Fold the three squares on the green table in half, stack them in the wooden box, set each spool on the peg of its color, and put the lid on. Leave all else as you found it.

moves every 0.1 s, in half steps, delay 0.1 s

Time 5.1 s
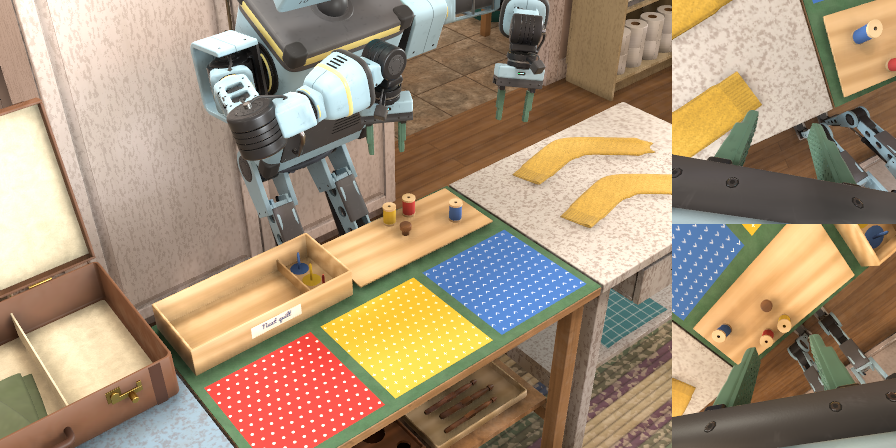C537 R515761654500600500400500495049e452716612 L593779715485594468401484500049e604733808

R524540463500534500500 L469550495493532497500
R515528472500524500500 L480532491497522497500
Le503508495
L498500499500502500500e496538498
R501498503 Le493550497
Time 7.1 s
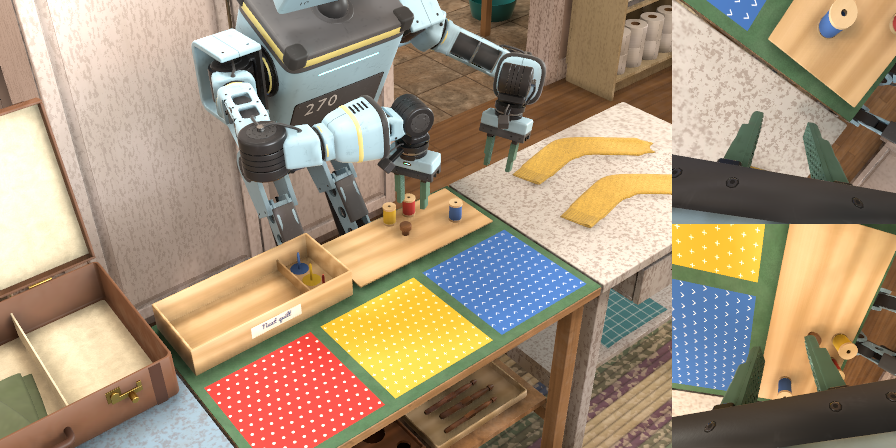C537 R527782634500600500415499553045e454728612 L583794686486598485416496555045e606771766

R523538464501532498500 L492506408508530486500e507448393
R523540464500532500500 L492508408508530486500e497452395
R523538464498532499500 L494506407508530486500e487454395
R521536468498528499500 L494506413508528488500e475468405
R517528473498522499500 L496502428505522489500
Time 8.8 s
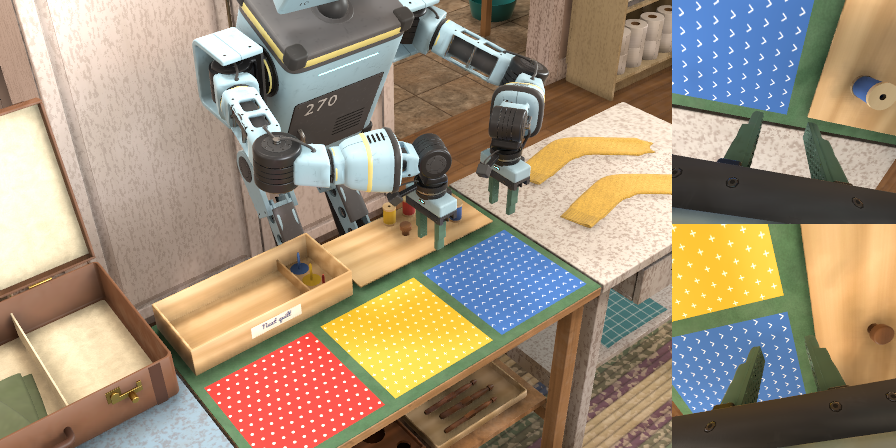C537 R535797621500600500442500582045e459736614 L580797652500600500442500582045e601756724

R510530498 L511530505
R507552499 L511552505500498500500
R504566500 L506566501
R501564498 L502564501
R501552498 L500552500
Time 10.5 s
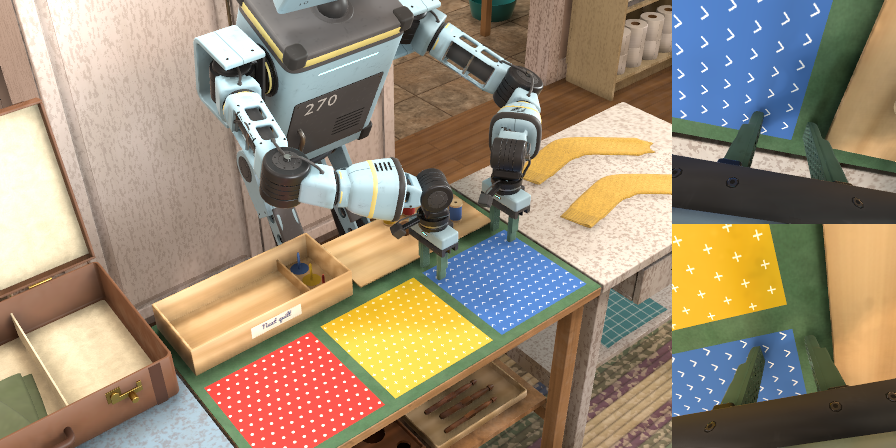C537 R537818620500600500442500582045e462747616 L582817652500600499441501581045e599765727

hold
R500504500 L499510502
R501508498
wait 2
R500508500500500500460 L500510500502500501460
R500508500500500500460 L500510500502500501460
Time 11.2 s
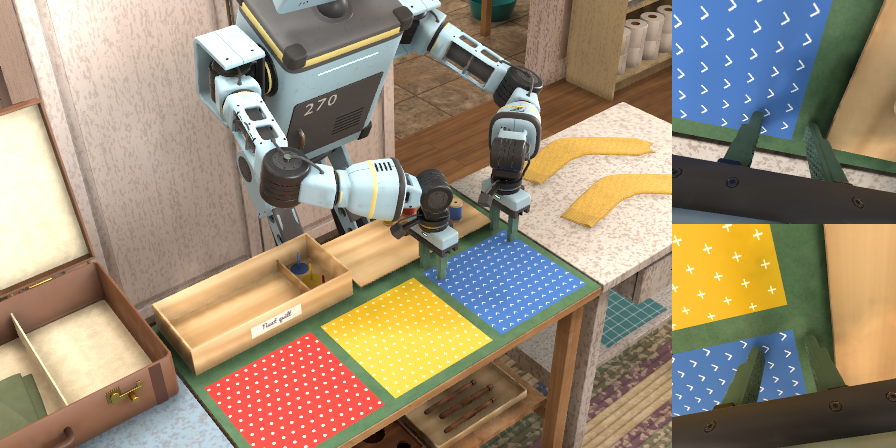C537 R537818620500600500442501582044e462747616 L582817652500600499441501581044e599765727

R500508500502500501462 L498510504504500502463
hold
hold
L498510504
hold
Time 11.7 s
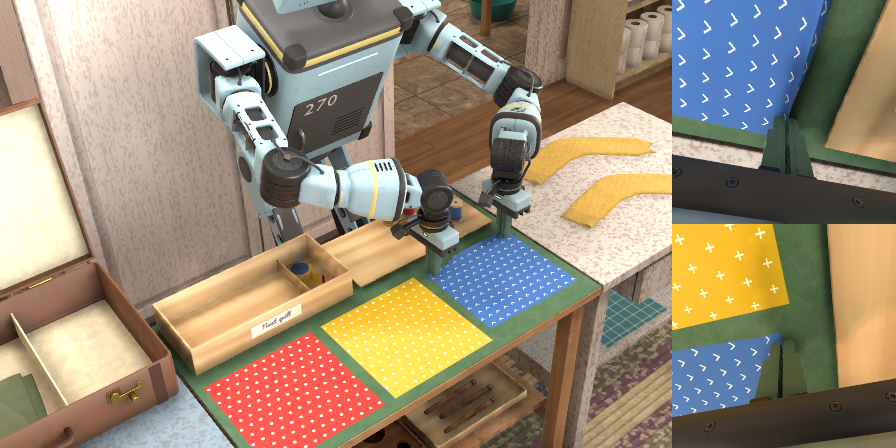C537 R537818620501600500442501582002e462747616 L582817652500600499441501581002e599765727

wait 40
R497504503 L498506504
R497484503501500503500 L498486504
R499458502 L498460504
R502426501502500501500 L500426500502500501500
R500408500e497446492 L500408500504500502500e512454488
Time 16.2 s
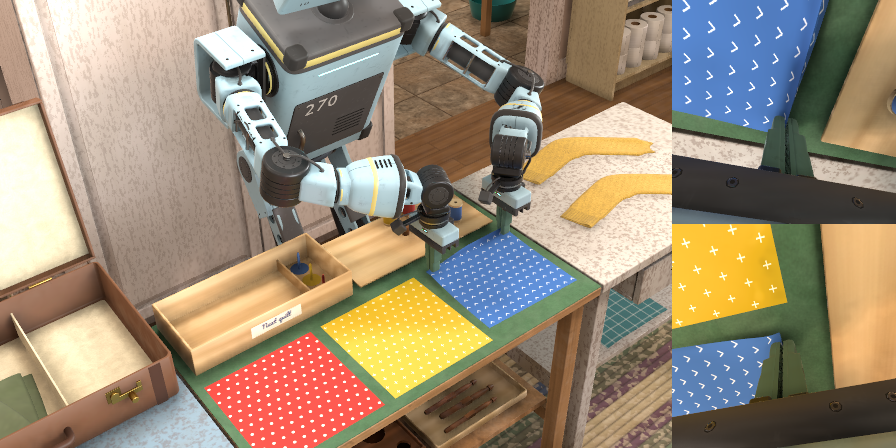C537 R537814620500600500442500582002e462745616 L582813652500600500441500581002e600763727

R498400499504500502500 L498398499e512444483
R500398500 L500398500504500502500e516428485
R499398502501500503500 L502398501e518410489
R499398502501500503500 L502396501e515402491
R499398502503498503500 L500396500501500503500e510398493
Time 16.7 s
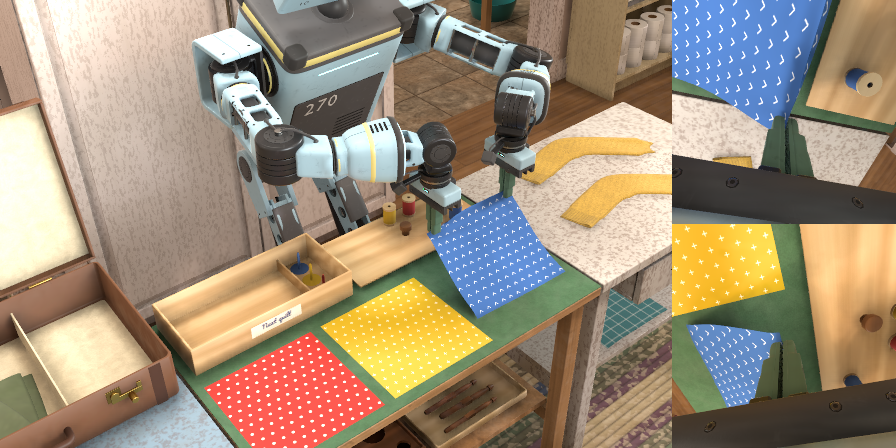C537 R537786620499600502442498582002e461731614 L581786652499600502441498581002e604745723

R500398500 L500398500503500503500e503404495
R500400500502500501500 L500398500e495406496
R502402501502500501500 L500402500502500501500e489410495
R502420501 L500420500502500501500e488432497
R500442500501500503500e508464510 L500440500e489450499
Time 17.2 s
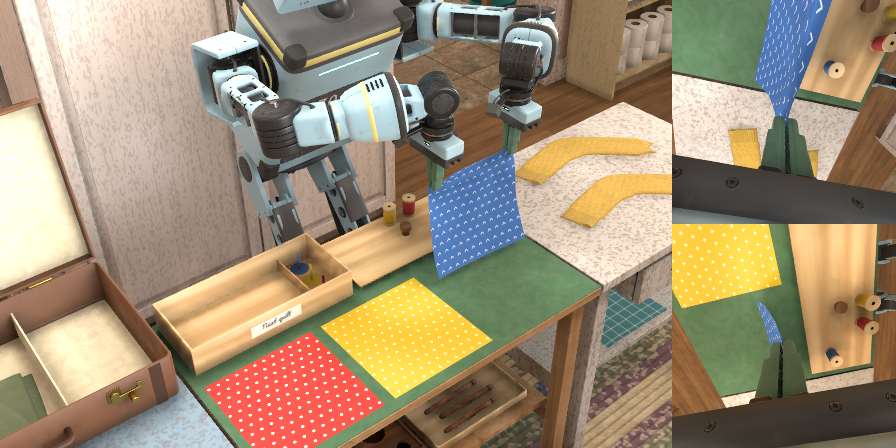C537 R537761620498600503442496581002e463716616 L581760652497600503442496581002e604719722

R500472500e504478506 L502470501502500501500e493472501
Re503490503
R500500500 L501502498
hold
hold
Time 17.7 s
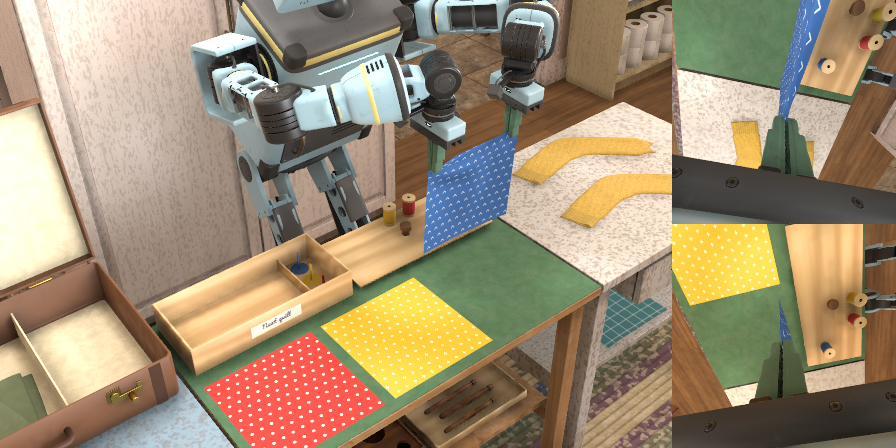C537 R537750621497600504442495581002e464711618 L581750652497600504442495581002e602712722

hold
hold
R498502499
L500500500
hold
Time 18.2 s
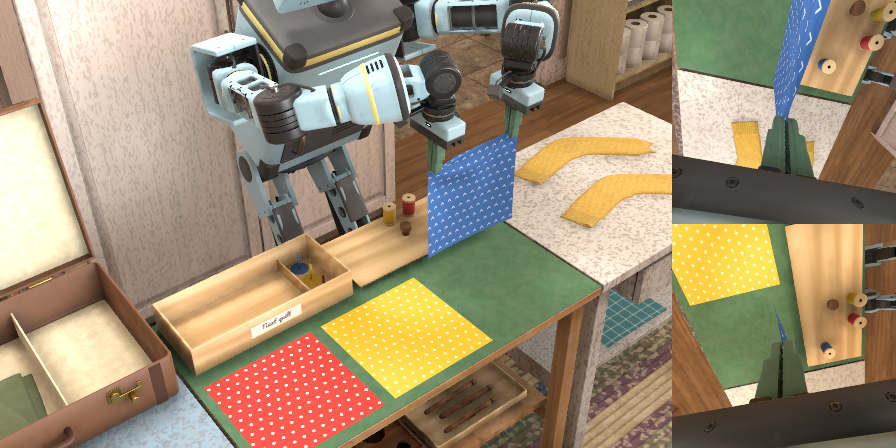C537 R537750620497600504442495581002e464711618 L581750652497600504442495581002e602712722

hold
hold
hold
B500498500
B501495500
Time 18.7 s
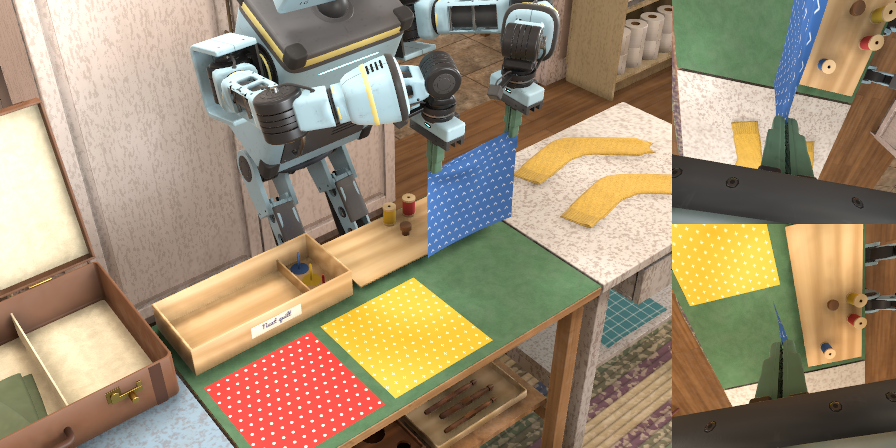C537 R537751620497600504442495581002e464711618 L581750652497600504442495581002e602712722

B502492500
B503488500
B504484499
B505480499
B506476500
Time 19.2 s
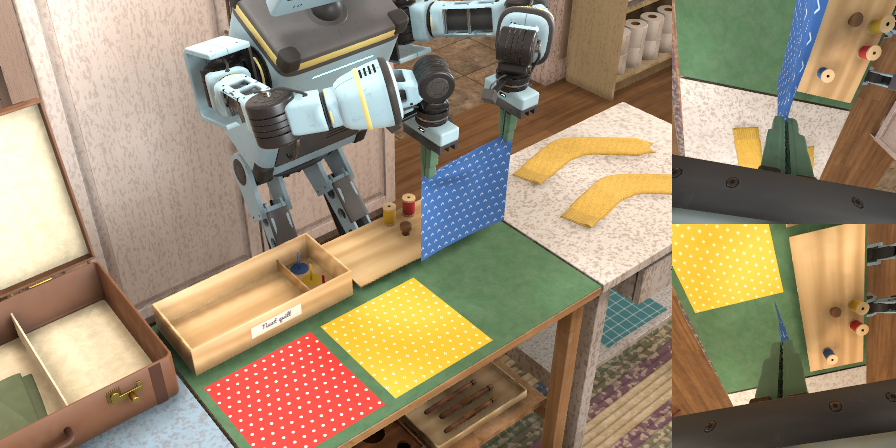C537 R533751616497600504442495581002e460711614 L577750647497600504442495581002e599712718

B507473500
B507471499
B508468499
B509466499
B509464500
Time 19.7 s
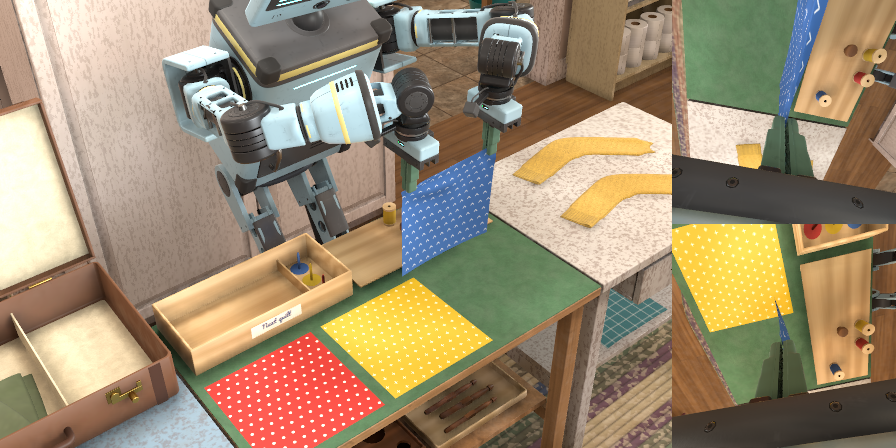C537 R523751604497600504442495582002e450711602 L568750636497600504442495581002e589712706

B509463499
B510463499
B510462499
B510462500
B509463499
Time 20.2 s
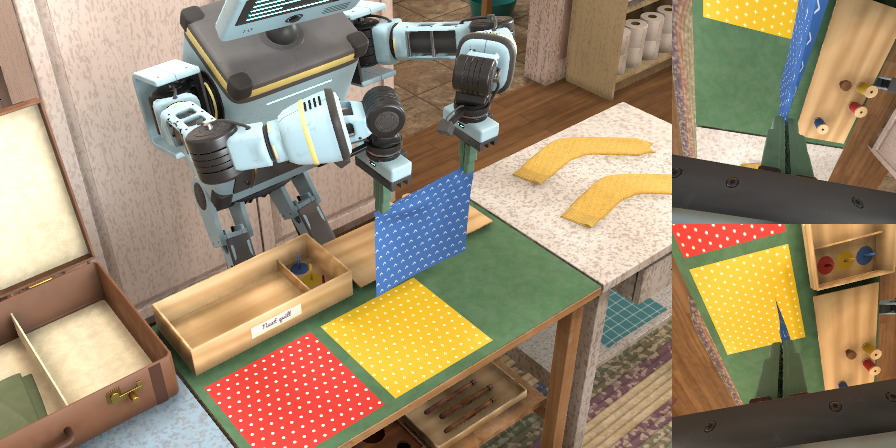C537 R508751587497600504443495582002e436711586 L552750618497600504442495582002e575712689

B509464499
B509466499
B508468500
B508470500
B507472499
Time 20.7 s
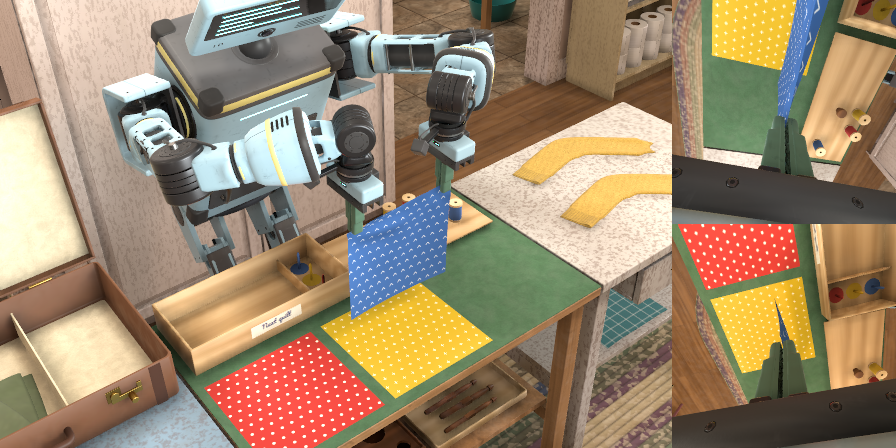C537 R495751572497600504443495582002e423711571 L539750603497600504443495582002e562712674

B506475499
B505478500
B505482500
B504487499
B502491499
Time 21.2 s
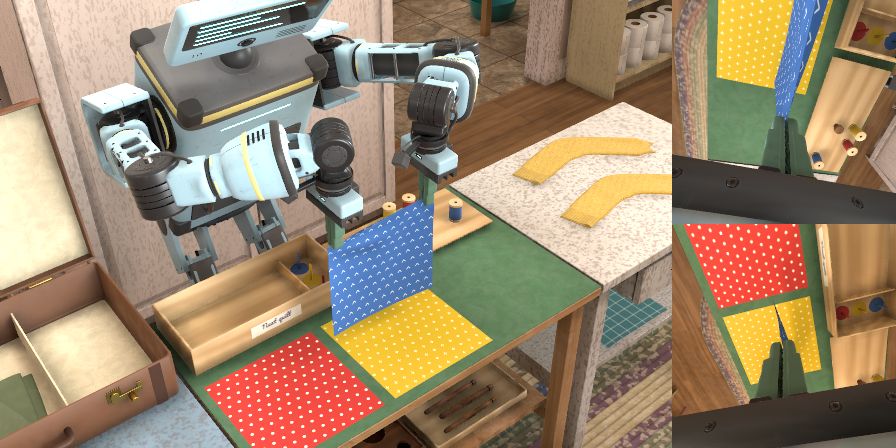C537 R486751562497600504443495582002e414711561 L531750593497600504443495582002e553712664

B501494500
hold
hold
hold
hold
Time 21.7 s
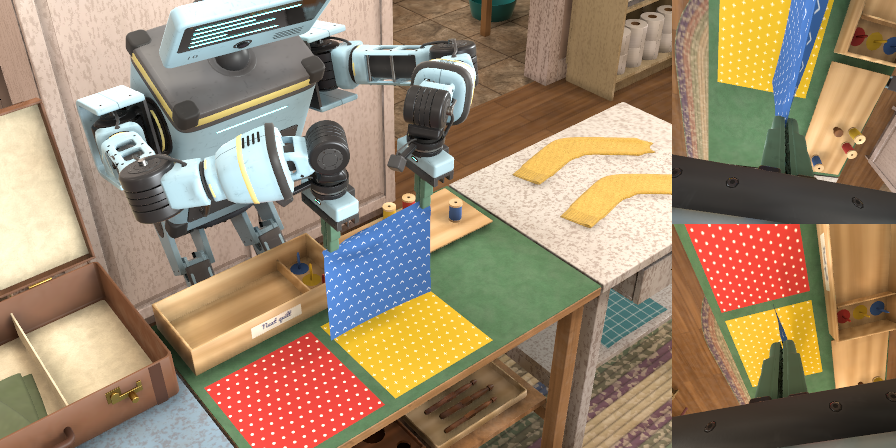C537 R485751560497600504443495582002e412711559 L529750592497600504443495582002e551712661

hold
hold
R496500498 L496500498
R478496496 L478496496
R452492489e452486485 L451492491502500501500
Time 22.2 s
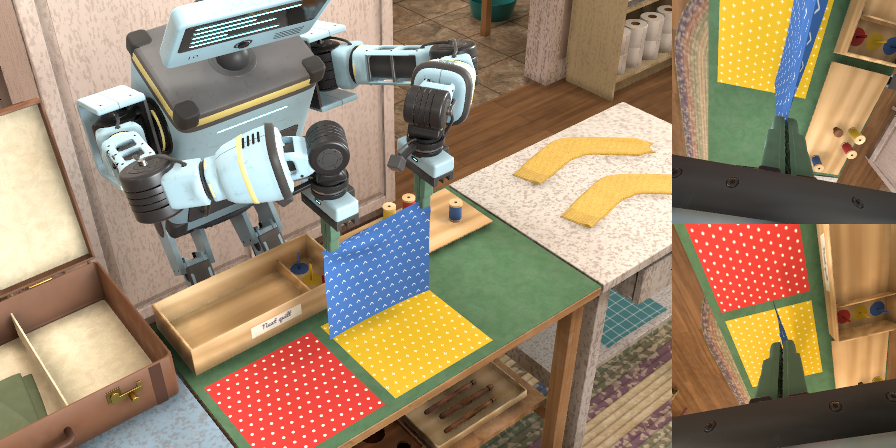C537 R484751560497600504443495582002e411711558 L529750592497600504443495582002e551712661

R424488483502500501500e427476482 L423488485e473478468
R404484478504500502500 L406486479502500501500
R396486477 L399486480504500502500
R398480477504500502500 L397480479e447468453
R398484477e404482498 L397484479e445468457
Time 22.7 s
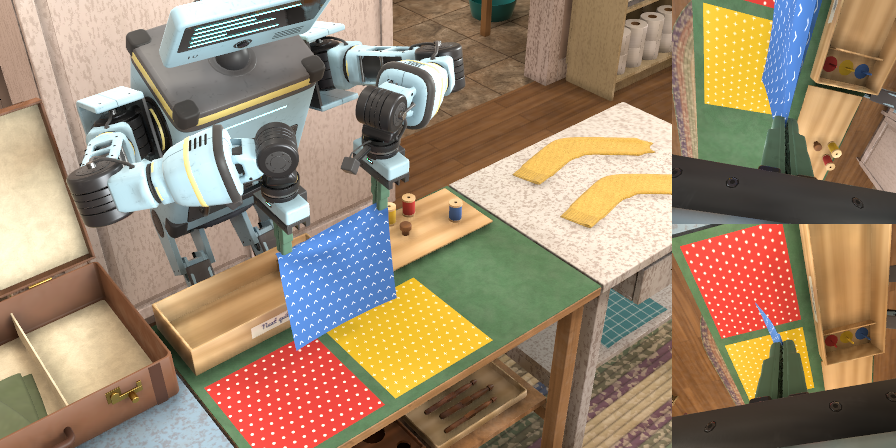C537 R461747555496600506443493582002e391709553 L506746587496600506443492582002e543708652

R397482479503500503500e403478506 L397482479501500503500e442480454
R396480481503500503500e406494508 L396482483503500503500e437486451
R398488488505500504500e410506509 L397488490505500504500e438488458
R401488514508500506500e415492518 L403488515508500506500
R410492542511500509500e427492519 L412492543510500507500
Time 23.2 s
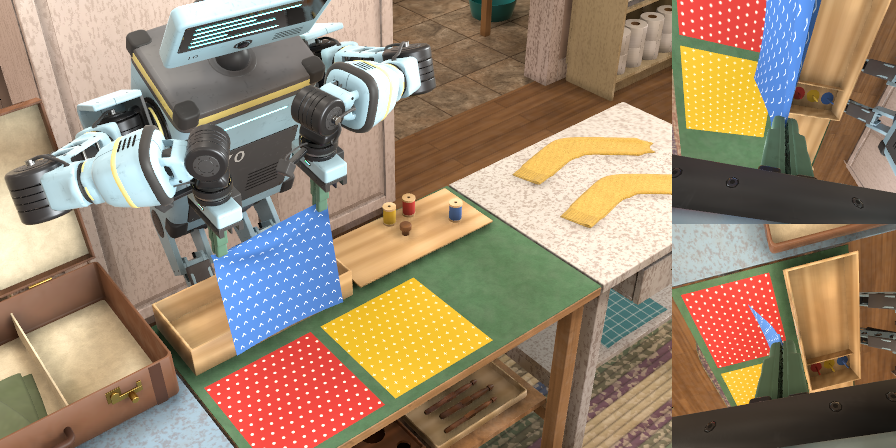C537 R433743552494599509443489582002e365707554 L477742583493599510443488582002e526702640

R436494554511500509500e449500514 L436496554509500509500
R460498548510500507500e472502509 L460500548509500509500
R481500527506500505500 L483500527
R494500508 L496500509504500502500
hold
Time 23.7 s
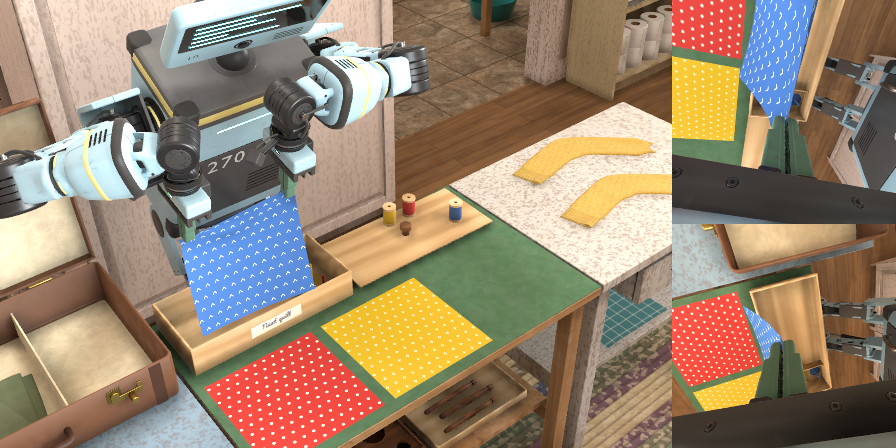C537 R420742562488598517444480580002e352706558 L465741594488598516444480581002e524702638

hold
hold
hold
R502500501
R504500502
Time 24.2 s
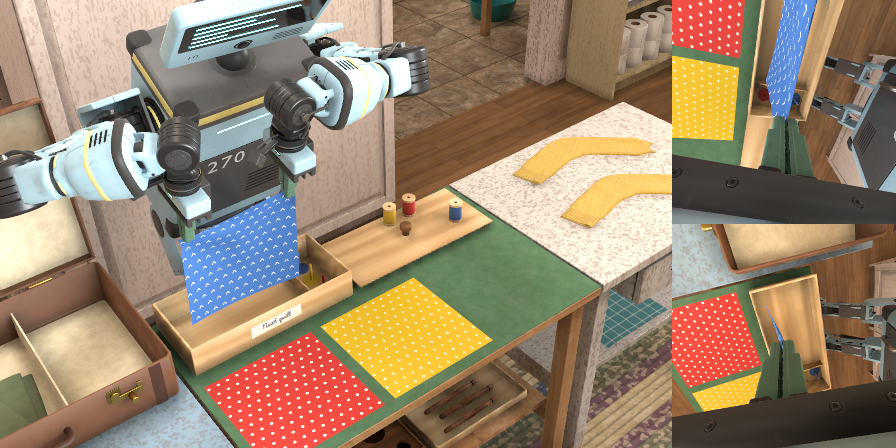C537 R420742562488598517444479580002e352706558 L465741594488598517444479580002e524702638

L502498501
hold
hold
hold
hold
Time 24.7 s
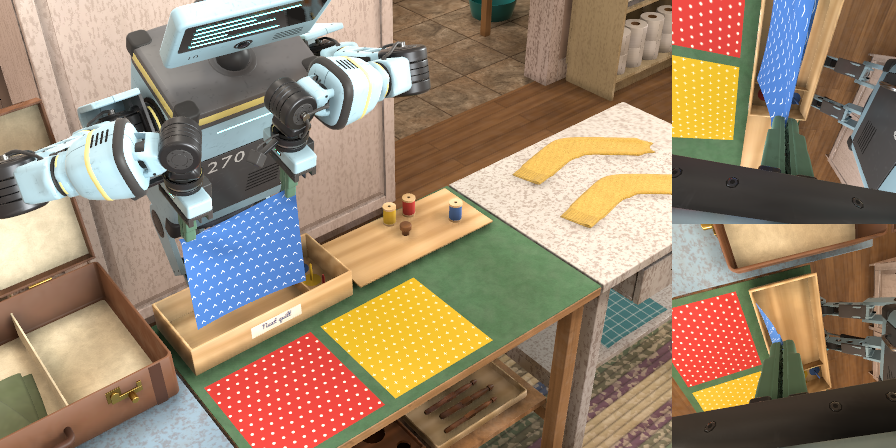C537 R420742562488598517444479580002e353706557 L465741594488598517444479580002e524702638

hold
R494522508504500502500 L494524508504500502500
R487548518505500504500 L487550518505500504500
R479574528508500506500 L480574528508500506500
R475584535510500507500 L474584537510500507500
R469582543512500508500 L468584545512500508500e511546494
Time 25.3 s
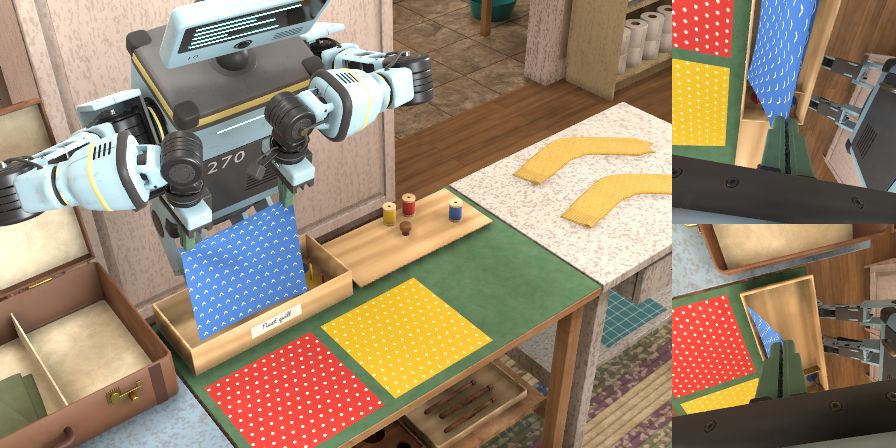C537 R418751566486597520444475579002e350711557 L463750597486597520445475579002e526708638

R465574548514500508500 L466572550513500510500
R464570550515500511500e479524503 L466568550515500511500
R467570549515500511500 L469570549516500509500
R469574543514500508500 L471576544516500509500
R473576536514500508500 L474576538513500510500
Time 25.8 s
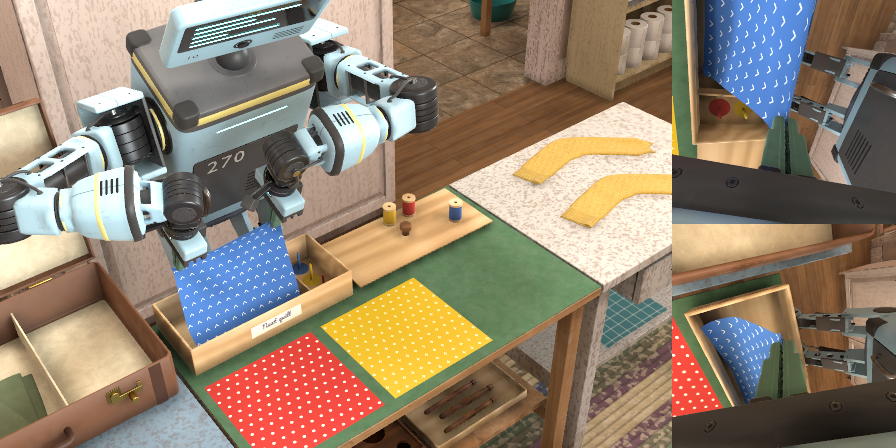C537 R409772579477592532447461575002e345719557 L454771610478592532447461575002e529721636

R478566529512500508500 L479566532510500507500
R485552524508500506500 L485552524508500506500
R492528514 L492530514
Le500500500
R500500500
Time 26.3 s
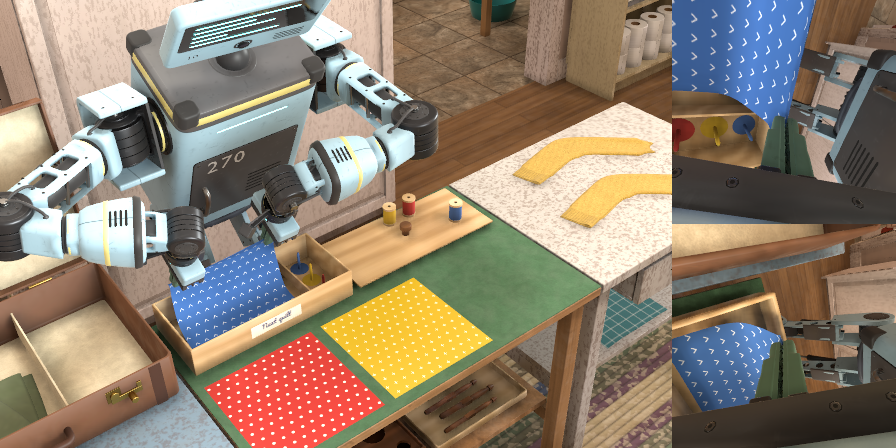C537 R404788587472587540450451571002e344727557 L448787618472587540450451572002e529735636

hold
hold
hold
hold
R501502498 L501502498
R507508485495502497500 L508508484495500496500
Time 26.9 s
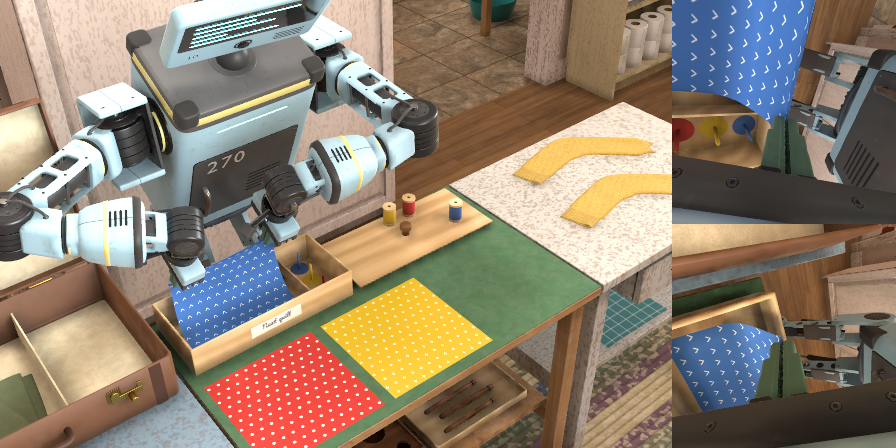C537 R404788587472587540450451571002e344727557 L448787618472587540450451572002e529733636

R513518471488504492500 L517518468488502492500
R522528457480504486500e495498502 L526528453479504488500
R528538449474504484500 L531538442474506484500
R529544447474504484500 L534544441474504484500
R528550449476502485500 L534550445474502484500
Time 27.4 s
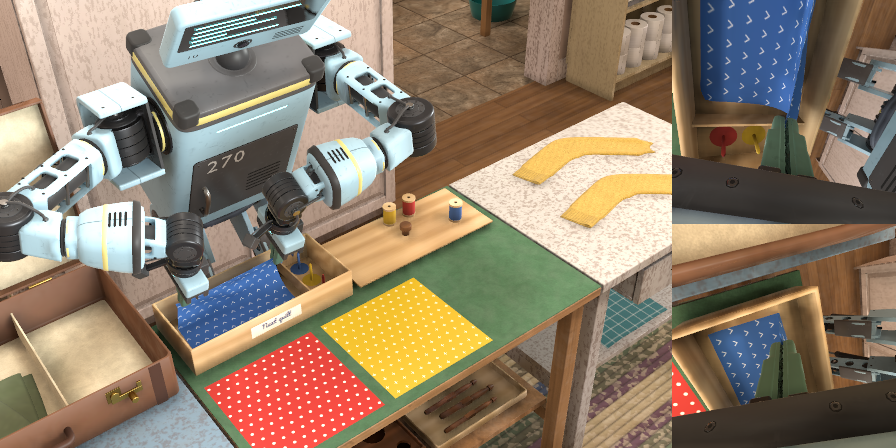C537 R409795576482595526448469580002e344727557 L454794606482595526448468580002e527732635

R530552454476502485500 L531554452476502485500e492500494
R528554462478500486500 L527554460478502486500
R520550472483500488500e508512497 L522550471483500488500
R514544480489500491500 L515544481488500492500
R508538486494500495500 L510538487494500495500
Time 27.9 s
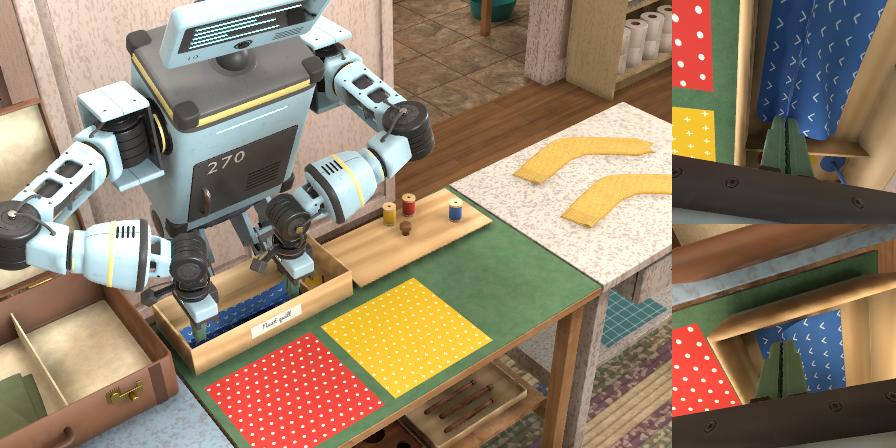C537 R415809566494599508446490584002e345731557 L461808596494599509446490584002e526734634

R505534494495500497512 L506532492495500497511
R504518495 L502518496
hold
L500498500
hold
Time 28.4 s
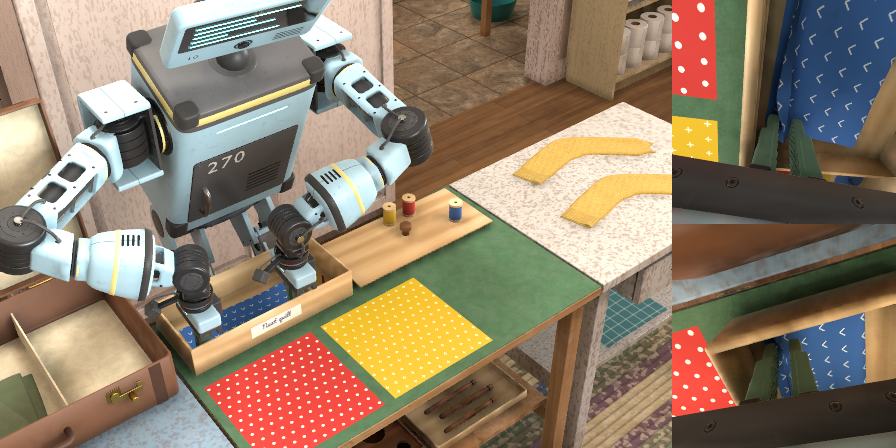C537 R417814565496600505446494584014e347734556 L462814594496600505446493584013e525737633

hold
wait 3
R500478500 L500478500
R501454498 L501454498
R501428498499500497500 L501428498499500497500e505454503
R506416501499500497504 L506416501499500497505e510444507
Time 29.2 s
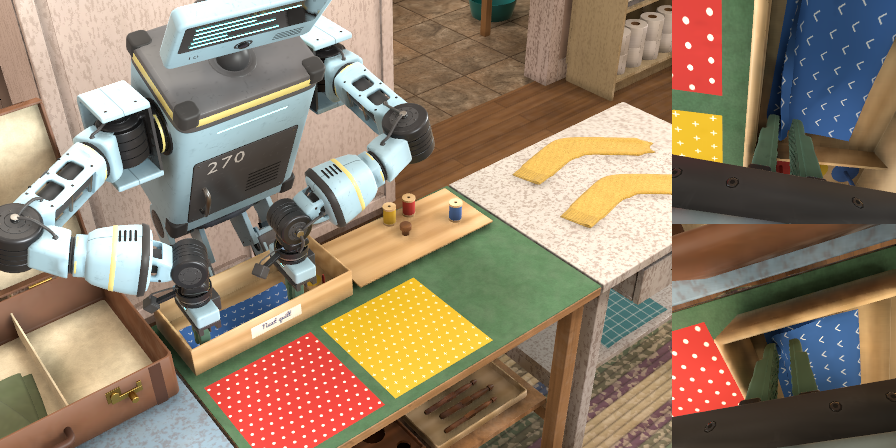C537 R417809564496600505446494584014e346732556 L462808594496600505446494584013e526734634

R531426505498500499500 L530426507498500499500e528452520
R559452516497498501508 L559452516498498499505e551466537
R582478522 L581478524
R594498525498498499505e601492472 L590500528500498500505
R593510527e605496478 L593510532
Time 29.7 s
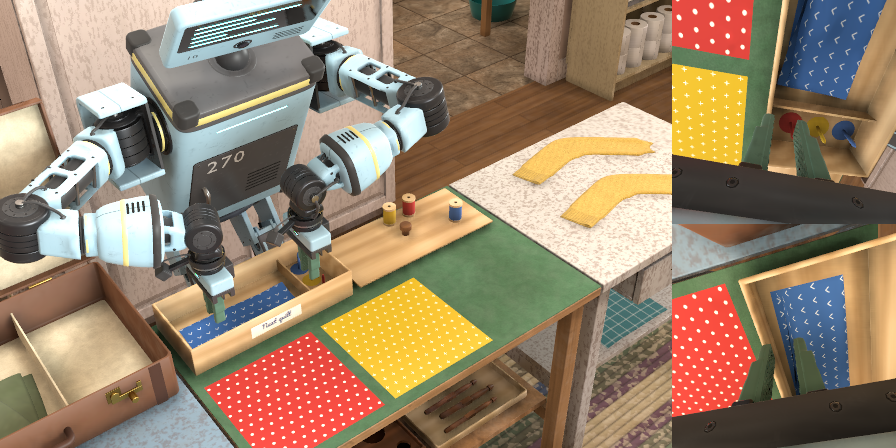C537 R428794567497600503445496584022e355726553 L474793597498600503445496584023e535723641

R593510527499498497505e603500486 L593510532499498497504
R594510530e598504492 L593510532
R595510528499498497505e599506499 L594510530498498499505
R593512527e599508506 L594510530
R593510527499498497504 L593510532498498499505
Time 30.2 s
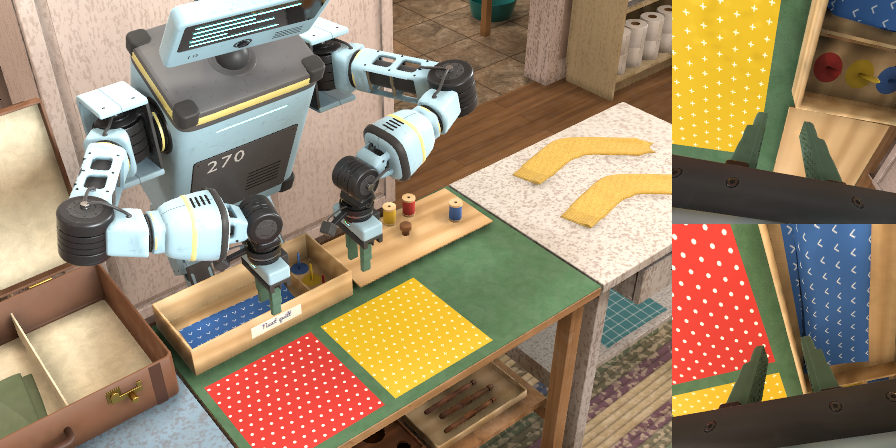C537 R454796574498600502444497583037e384726550 L500795605499600501444498583037e552724659

R593506527497498497500 L592508529
R587510527496498498503 L586510528
R571508522 L571508524501498498500
R552506515 L553506518e515496540
R527502508 L526502510
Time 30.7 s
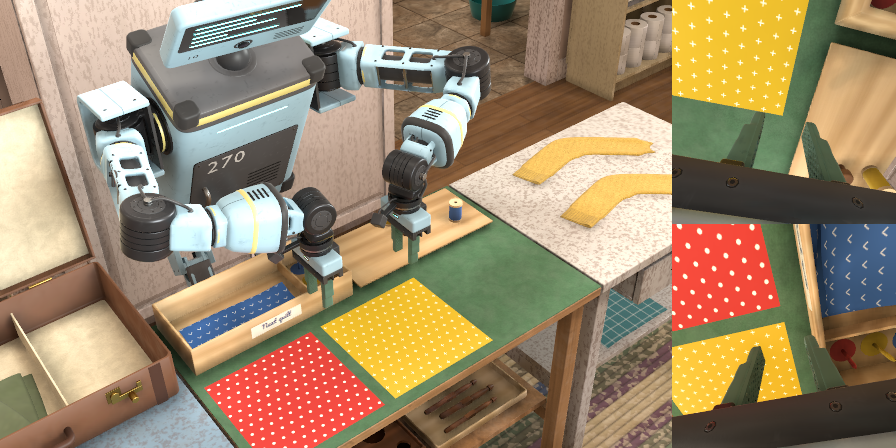C537 R478799581499600500443499582044e408729555 L523798613499600500443499582042e561726678

L507500503498500499503
hold
hold
hold
hold
hold
